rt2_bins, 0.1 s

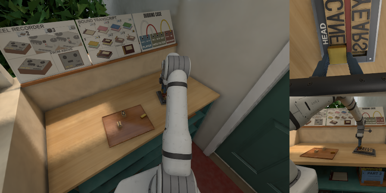R 673 -275 64, 1 0 -100, -99 13 -1, 41. Base. Camera 3 123 695, 69 -24 -68, -33 -94 0

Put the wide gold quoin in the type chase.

0 127 127 127 128 128 128 175 128 128 128
